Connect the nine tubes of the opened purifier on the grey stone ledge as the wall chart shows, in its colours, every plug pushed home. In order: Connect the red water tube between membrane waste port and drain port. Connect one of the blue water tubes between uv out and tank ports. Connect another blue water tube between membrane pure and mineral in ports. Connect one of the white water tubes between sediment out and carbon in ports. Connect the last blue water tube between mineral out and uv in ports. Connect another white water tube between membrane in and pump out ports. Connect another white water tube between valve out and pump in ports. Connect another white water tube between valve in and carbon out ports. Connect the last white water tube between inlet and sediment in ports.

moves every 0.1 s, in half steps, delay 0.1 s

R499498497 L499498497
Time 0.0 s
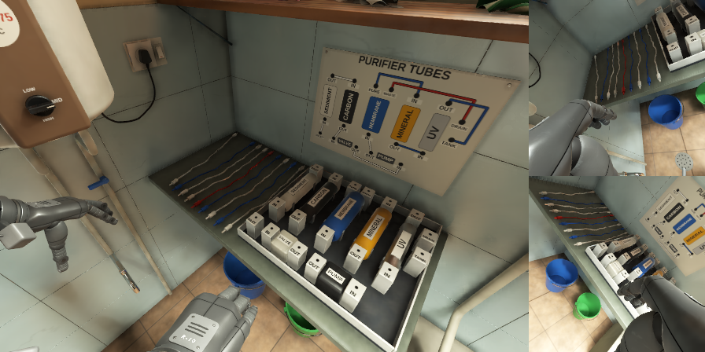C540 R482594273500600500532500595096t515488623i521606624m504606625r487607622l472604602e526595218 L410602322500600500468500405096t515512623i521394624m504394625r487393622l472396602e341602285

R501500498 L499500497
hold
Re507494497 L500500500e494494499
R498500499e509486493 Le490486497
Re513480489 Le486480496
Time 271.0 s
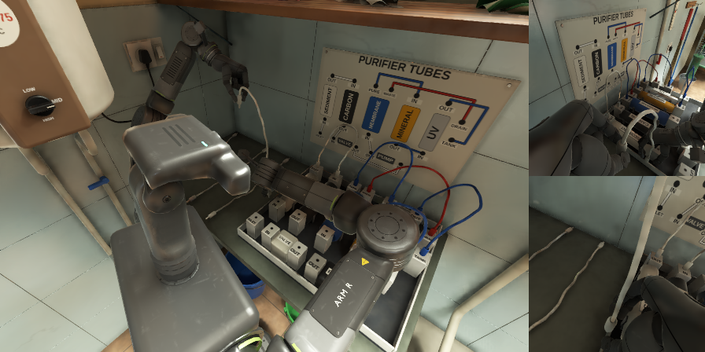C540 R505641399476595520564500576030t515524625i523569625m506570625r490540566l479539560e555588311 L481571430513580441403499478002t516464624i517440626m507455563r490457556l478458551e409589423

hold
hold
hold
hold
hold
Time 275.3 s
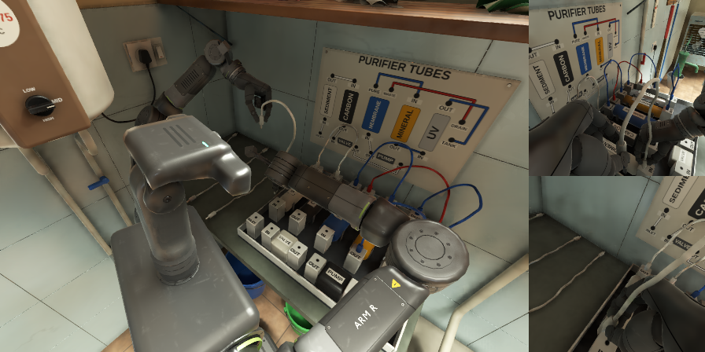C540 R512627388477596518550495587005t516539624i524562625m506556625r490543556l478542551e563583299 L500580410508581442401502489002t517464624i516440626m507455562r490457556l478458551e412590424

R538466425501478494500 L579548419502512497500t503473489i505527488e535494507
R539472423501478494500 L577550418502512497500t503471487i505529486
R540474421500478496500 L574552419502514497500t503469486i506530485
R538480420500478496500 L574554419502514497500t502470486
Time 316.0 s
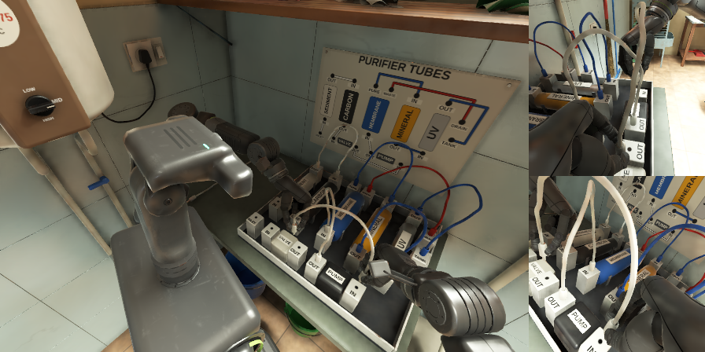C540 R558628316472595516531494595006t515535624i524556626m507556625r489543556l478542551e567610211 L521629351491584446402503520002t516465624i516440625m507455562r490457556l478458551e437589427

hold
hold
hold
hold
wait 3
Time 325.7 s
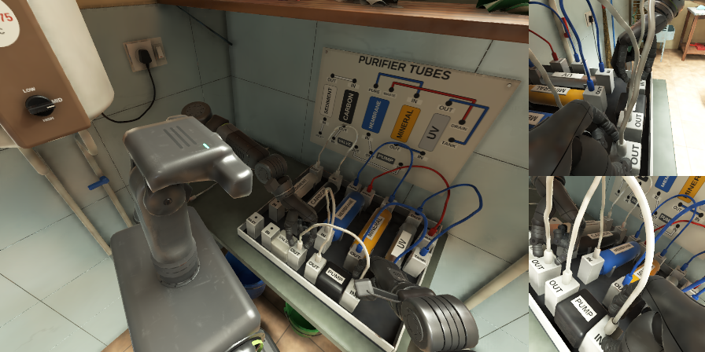C540 R558638315477596517531490595030t515524625i524569625m506570625r490541564l478539559e564612207 L525640345489585448402500520013t515473624i515433625m506457574r490459563l478460558e447588426

R524448491 L509470552r500500502e474508505
R532440489r500499501 L514460567503500499500l500501501
R535434488 L518452579505502499500r500501501l500501501
R534426490500502500500 L520446587509504496500
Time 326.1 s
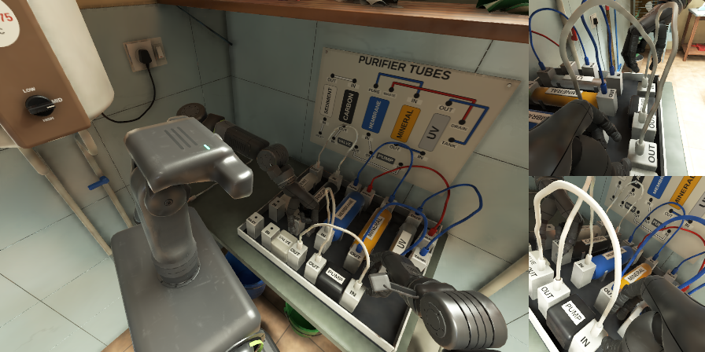C540 R562630313478596517531490595030t515524624i524569625m506569625r490541566l479539560e564610207 L527635354489585448402500520013t515473624i515433625m506457574r490459565l479460559e443590427

R527420493 L518448595510504494500
R517410499500504500500 L511452602514504492500
R508402502499506502500e519464535 L503458609516506493500e477496500
R497394510499510502500e523454544 L493466613520506491500
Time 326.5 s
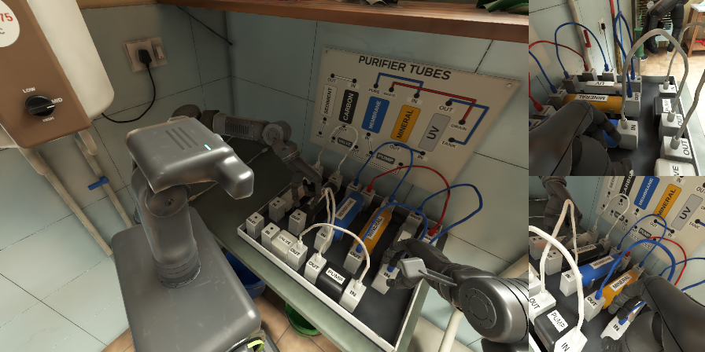C540 R568615312478596518532490594030t515524624i524569625m506569625r490540566l479539559e567607211 L531625371491589454403502522013t515473624i515433625m506457574r490460566l478461560e439591428

R486390515498512503500e521448550 L488472614522508490500
R475392522498512503500e523444563 L482478615522508490500
R468392530498512503500e519438565 L482480615523508488500
R460402539499512502500e513432568 L478486615525508489500
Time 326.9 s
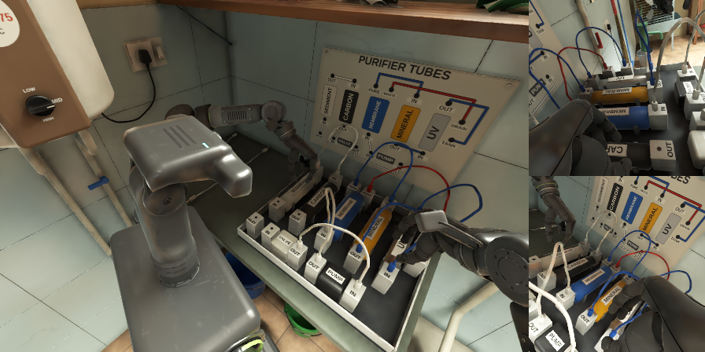C540 R566595314477595519539492592030t515524624i524569625m506569625r490540566l479539559e571598220 L529620393495594467404504528013t515473624i515433625m506457574r490460566l478461560e434591428

R452408548501512503500 L476490614528508489500
R442424558501510503500 L473494615528508489500
R435440566500510504500 L473498612529508487500
R430458575498512503500 L470500613529510487500
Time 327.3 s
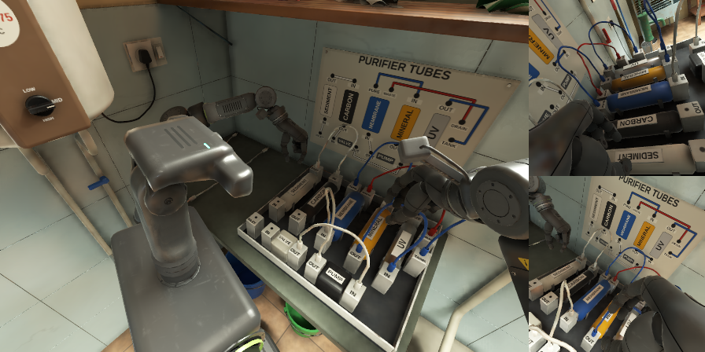C540 R558578323476595520546493588030t515524624i524569625m506569625r490540566l479539559e573585234 L526618416501599483406507533013t515473624i515433625m506457574r490460566l478461560e429593428

R425472579498512503500 L470502613530510485500e481508500
R424492580499512502500 L468506612530510485500e479506499
R422506579501512503500 L467510610532510486500
R424524576501512503500e482462566 L464516607532510486500
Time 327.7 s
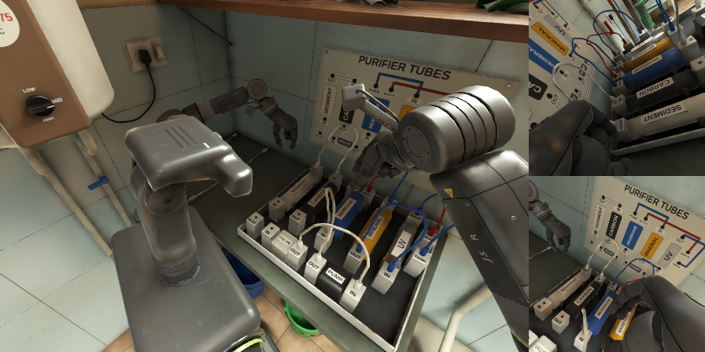C540 R544572338476595520553495585030t515524624i524569625m506569625r490540566l479539559e571574249 L521619439510600501409509541013t515473624i515433625m506457574r490460566l478461560e425596428

R426536572501512503500 L464520607533510485500
R431548568501512503500 L465524605534510483500
R436558564501512503500 L464530602535510484500
R442570558500512504500 L462538598534512486500
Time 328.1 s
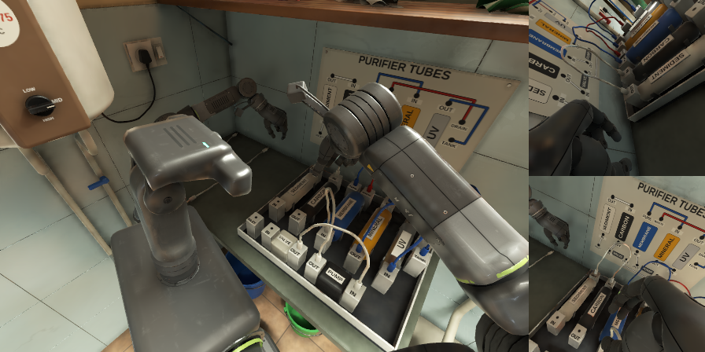C540 R530578353476595522559496580030t515524624i524569625m506569625r490540566l479539559e567567262 L514623460520596520413508548013t515473624i515433625m506457574r490460566l478461560e421599428

R447580554500512504500 L460546597535512484500
R454588545500510504500 L459558588535512484500
R460596539501510503500 L460568579538510483500
R468594530501510503500 L463576562535510484500e465530493
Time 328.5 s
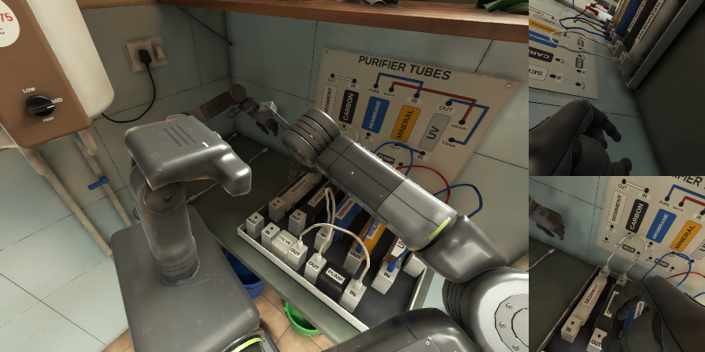C540 R520593365475594523565499576030t515524624i524569625m506569625r490540566l479539559e565567274 L508632480532586539418506556013t515473624i515433625m506457574r490460566l478461560e418605428

R476588521501510503500 L467574548532510486500e471526494
R484570511501508503500 L473562533525508489500e476522493
R490550506499506502500 L482546519519506492500e487516499
R495522501e494500515 L492522509
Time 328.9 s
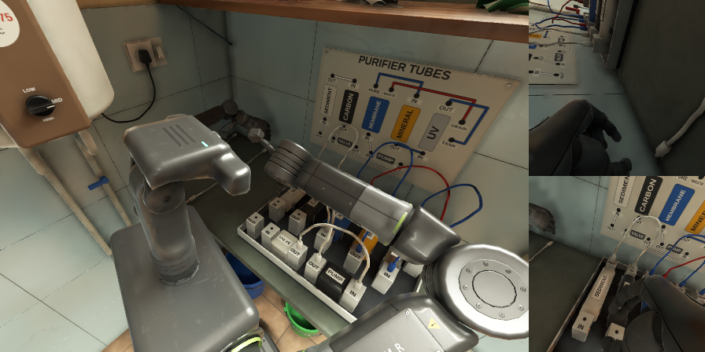C540 R515610370475594524570500571030t515524624i524569625m506569625r490540566l479539559e565571282 L501646491542574553422501562013t515473624i515433625m506457574r490460566l478461560e412610427

R498510499e493496508
R499498497e496494502 L499496497
hold
hold
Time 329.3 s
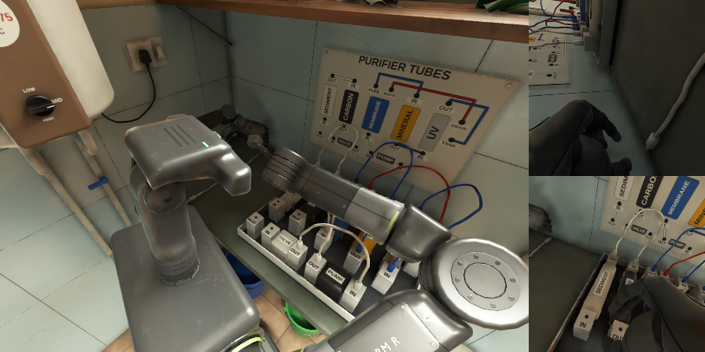C540 R515614370475594524571500570030t515524624i524569625m506569625r490540566l479539559e565571284 L501649493544571555422500563013t515473624i515433625m506457574r490460566l478461560e411611427

hold
hold
R500498496 L501496494
hold
hold
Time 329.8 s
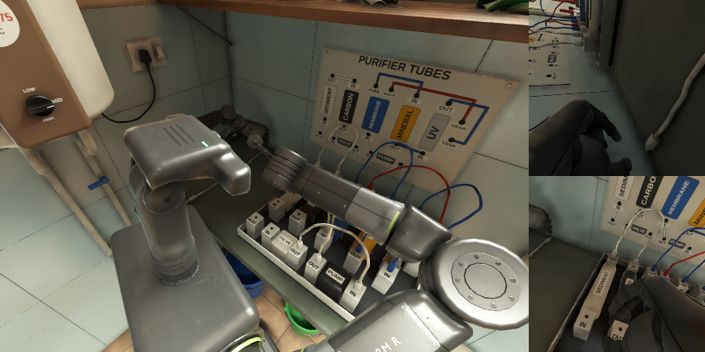C540 R515614370475594524571500570030t515524624i524569625m506569625r490540566l479539559e565571284 L501649493544571555422500563013t515473624i515433625m506457574r490460566l478461560e411611427

hold
hold
L499508497505500496500
L498520496511502490500
L496540495516502484500
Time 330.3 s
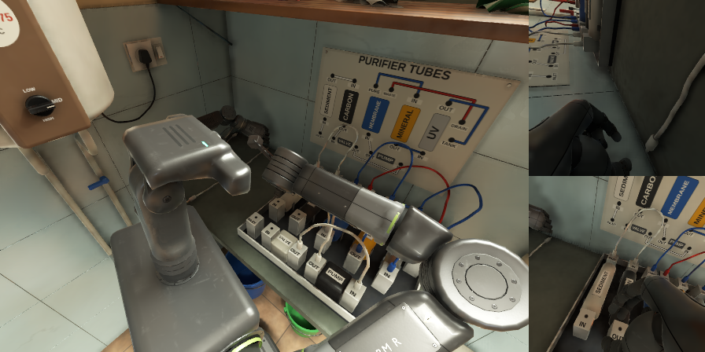C540 R515614370475594524571500570030t515524624i524569625m506569625r490540566l479539559e565571284 L501650492545569556422500563013t515473624i515433625m506457574r490460566l478461560e410611427

L496552495521502480500
L496556495519502484500
L498546496516500489500
L499532497
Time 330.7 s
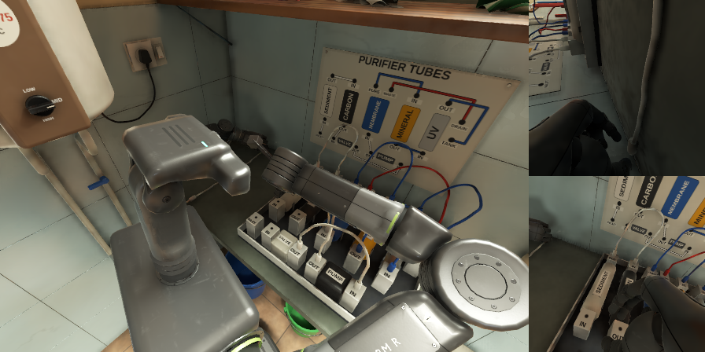C540 R515614370475594524571500570030t515524624i524569625m506569625r490540566l479539559e565571284 L500659492553557563423500564013t515473624i515433625m506457574r490460566l478461560e406615425

L499518497504500498500
L501506498
hold
hold
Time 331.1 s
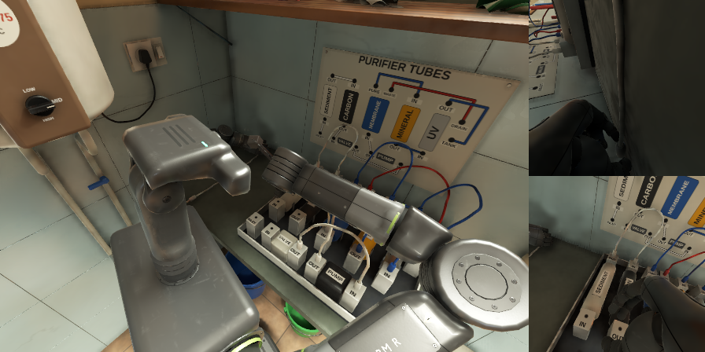C540 R515614370475594524571500570030t515524624i524569625m506569625r490540566l479539559e565571283 L501663493554554564423500564013t515473624i515433625m506457574r490460566l478461560e405616425

L499498497
Lt500496500i500505500
hold
Lt501496500i501506500
Lt501496500i501507500
hold
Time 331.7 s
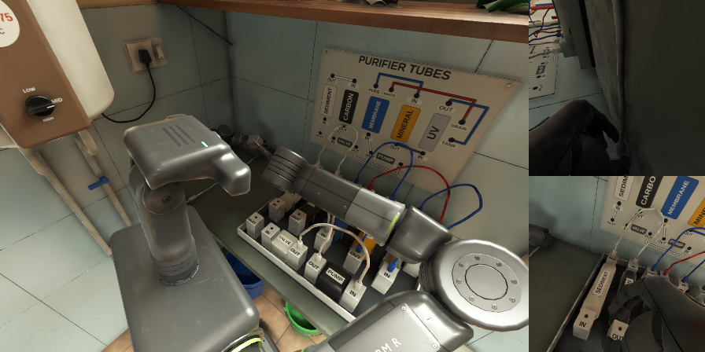C540 R515614370475594524571500570030t515524624i524569625m506569625r490540566l479539559e565571284 L501663492554554564423500564008t515470624i515436626m506457574r490460566l478461560e405616425

Lt500496500i501508499
Lt500496500i501508499
Lt500498499i501506498
Lt501491497i502512496m500500498r500499498l501499498
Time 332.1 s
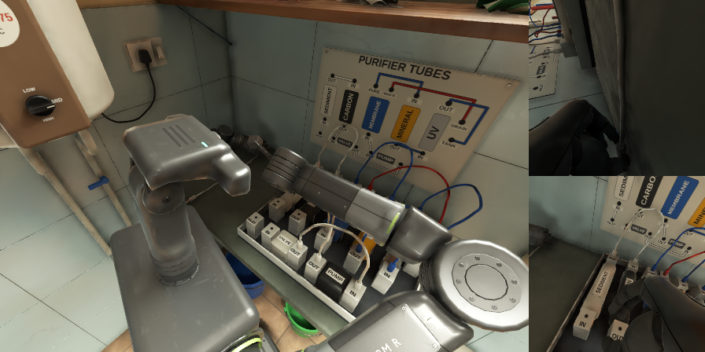C540 R515614370475594524571500570030t515524624i524569625m506569625r490540566l479539559e565571284 L501662492554554564423500564004t515467625i515440626m506457574r490460566l478461560e405616425

Lt502485494i503517493m500500497r500500497
L499492497t502483494i503517493l501500497
L498482496i503518494m500500497r500500497l501500497
L498476496t501487496i502514495m500500497r500500497
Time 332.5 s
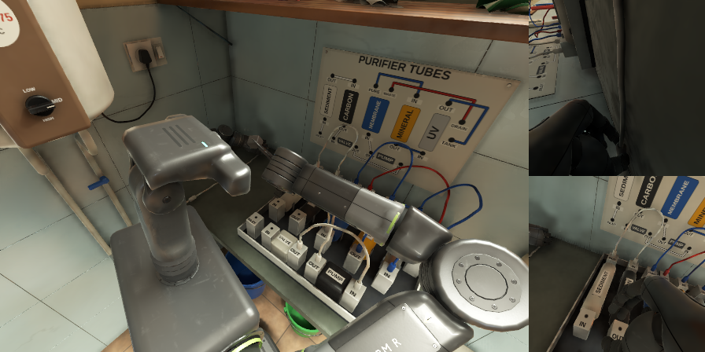C540 R515614370475594524571500570030t515524624i524569625m506569625r490540566l479539559e565571284 L501662492554554564423500564002t515466624i516442626m506456571r490460563l479460558e405616425

Lt501492498i502509497m500500497r500500497l500500498
Lt500493498i501508497m500500497r500500497l500500498
Lm500500497l500500498
Li501508498m500500497r500499498l500499498
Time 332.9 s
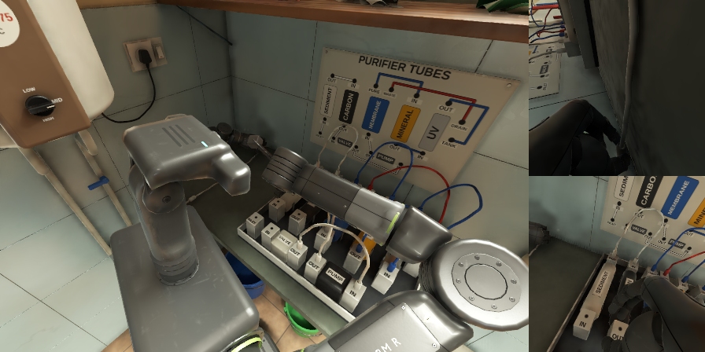C540 R515614370475594524571500570030t515524624i524569625m506569625r490540566l479539559e565571284 L500660492554554564423500564003t515467624i516442626m506456568r490460560l479460555e405615424

Lm500500497
Lm500499498l500499499
L499492497499500502500t501487496i502513495r500499499l500499499
L500484496t501485496i502515495m500499499
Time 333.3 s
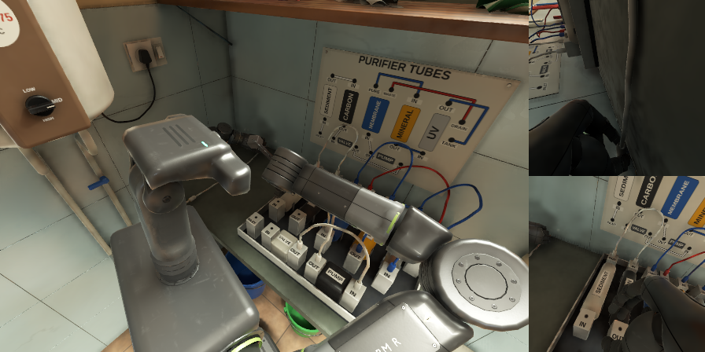C540 R515614370475594524571500570030t515524624i524569625m506569625r490540566l479539559e565571284 L500660492554554564423500564003t515467624i516442626m506456565r490459558l479459553e405615424

L499472495495500504500t501485495m500500499l500499499
L498460492492498505500r499499499
L497446489488498509500i503515494m500500499
L498436485486496512500
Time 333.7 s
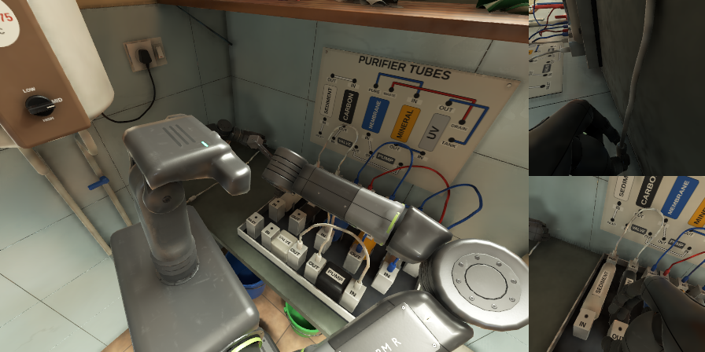C540 R515614370475594524571500570030t515524624i524569625m506569625r490540566l479539559e565571284 L500655492552558563423500564003t515466624i516442626m506455564r490458557l478458552e404614424

L498424480482496515500
L496414476478494517500
L495406474474492520500
L494400471471490522500t502485495r500499499l500500499
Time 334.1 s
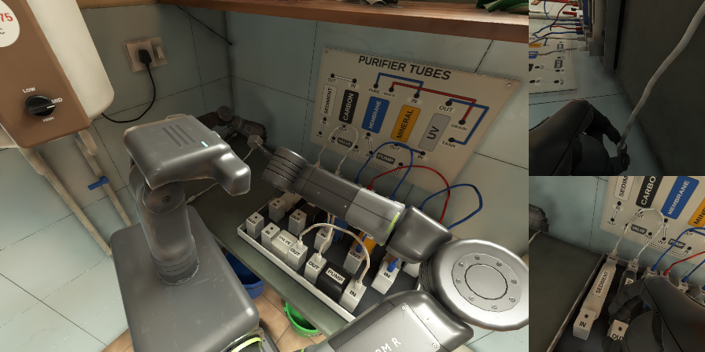C540 R515614370475594524571500570030t515524624i524569625m506569625r490540566l479539559e565571284 L499644488546568557422500562003t515466624i517442626m506455563r490458557l478458551e405611425

L493400468468488523500t502482494i503518493
L494402464466488522500t502478492i503521491
L493408461466486522500t502476491i503524489
L494414459466486522500t503473489i502528487
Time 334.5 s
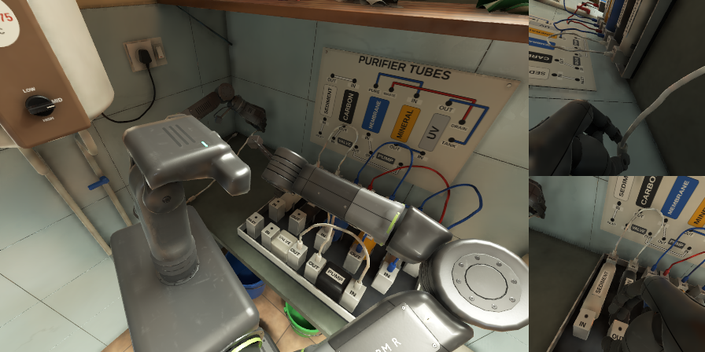C540 R515614370475594524571500570030t515524624i524569625m506569625r490540566l479539559e565571284 L497626483531584544417501556002t515466624i519442626m506455563r490457556l478458551e412606427

L493418456464484521500t505471487i503530484
L493424456464482521500t506470487
L493428454464482518500i506530485
L491430453464480518500t505474489i505525488m500500499e534456494
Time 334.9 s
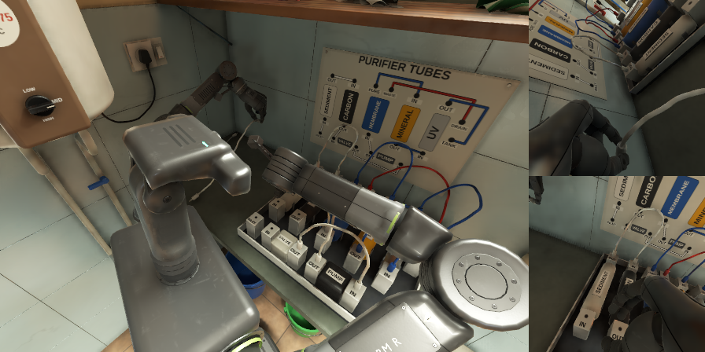C540 R515614370475594524571500570030t515524624i524569625m506569625r490540566l479539559e565571284 L495610473514596523411502546002t515466624i516443626m506455563r490457556l478458551e422597428

L489434452465480516500t503482493i503517493
L488436451465478516500t502485495i502513495
L488438451465478512500
L488440451465476512500i502514495
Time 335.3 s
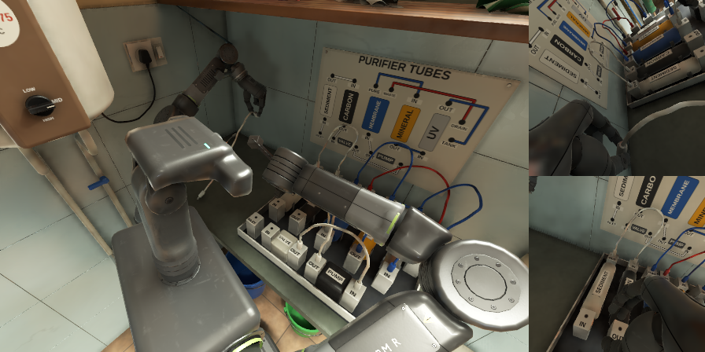C540 R515614370475594524571500570030t515524624i524569625m506569625r490540566l479539559e565572284 L493599465503600504406502535003t516466624i516442626m506455562r490457556l478458551e426591427

L486446450466476510500
L484446449465474507500
L482448448465474505500
L481448447466472506500
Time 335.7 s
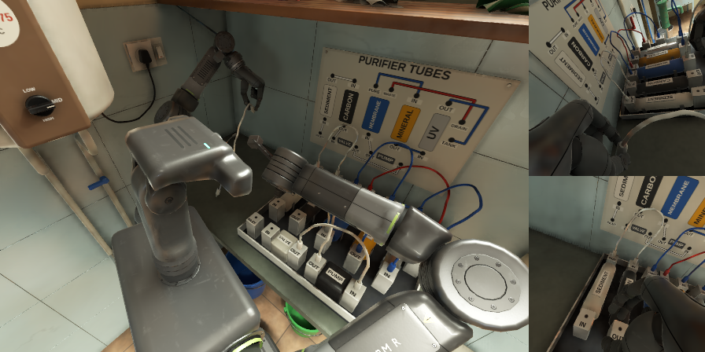C540 R515614370475594524571500570030t515524624i524569625m506569625r490540566l479539559e565572284 L490589455498598481402502519003t516466624i516442626m506455562r490457556l478458551e427587426

L481450447467470504500
L479450445468470502500
L475452445471468499500
L473452444473468498500e447508492
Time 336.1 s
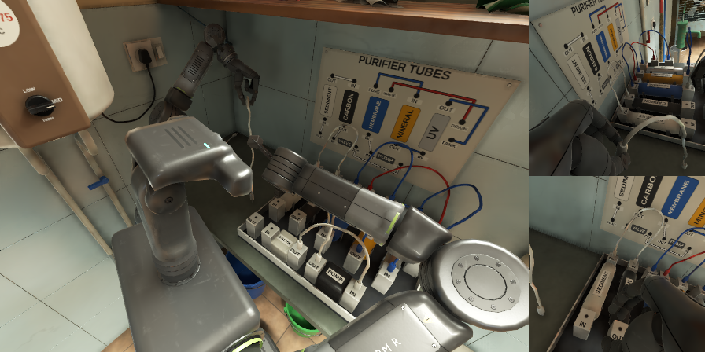C540 R515614370475594524571500570030t515524624i524569625m506569625r490540566l479539559e565572284 L486578444502591458400501497003t516466624i516442626m506455562r490457556l478458551e420588425

L472454446476466497500
L472456449479468497500t500486496i503515495
L476464455483472497500t500485495i503516494
L479466462488474497500t500484494i503518493
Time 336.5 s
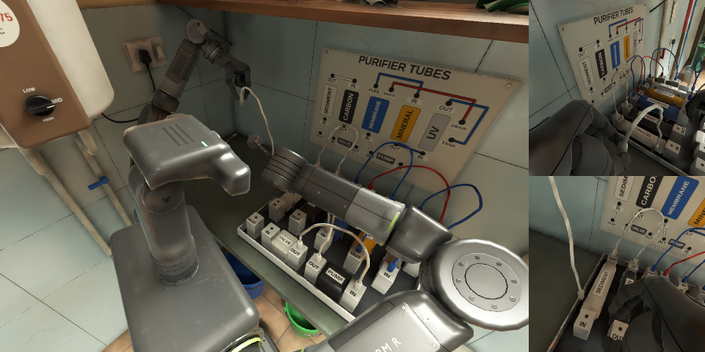C540 R514614370475594524571500570030t515524624i524569625m506569625r490540566l479539559e565571284 L482570434514584447403501476003t517466624i516442626m506455562r490457556l478458551e411590424

L482472468489480498500t500485495i502516494
L483476474492482498500t500486495
L487484478496488500500i503515495
L490486485498490499500
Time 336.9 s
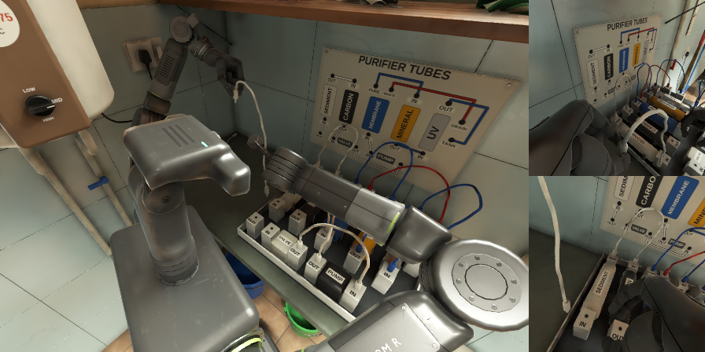C540 R515614370475594524571500570030t515524624i524569625m506569625r490540566l479539559e565571284 L479566429522580444407501464003t516466624i516442626m506455562r490457556l478458551e408591423

hold
L499494495
hold
hold
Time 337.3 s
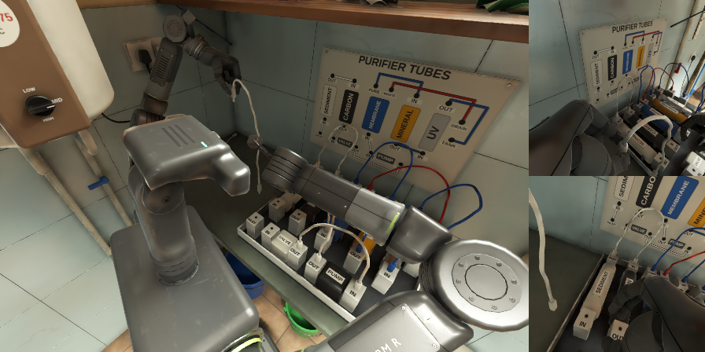C540 R515614370475594524571500570030t515524624i524569625m506569625r490540566l479539559e565571284 L477564427525580445409501459002t516466624i517442626m506455562r490457556l478458551e407591422

hold
hold
hold
hold
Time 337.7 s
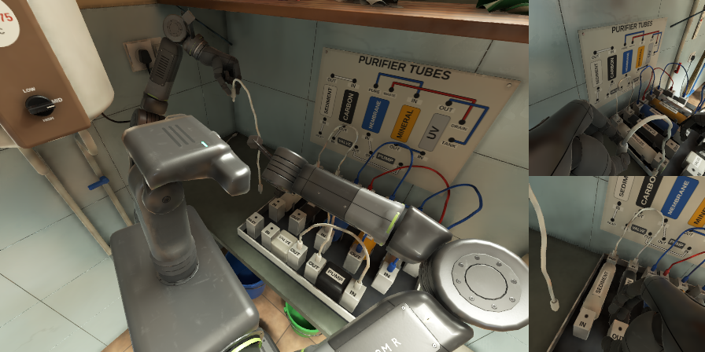C540 R515614370475594524571500570030t515524624i524569625m506569625r490540566l479539559e565571284 L477564427525580445409501460002t516466624i517442626m506455562r490457556l478458551e407591422

hold
hold
hold
hold
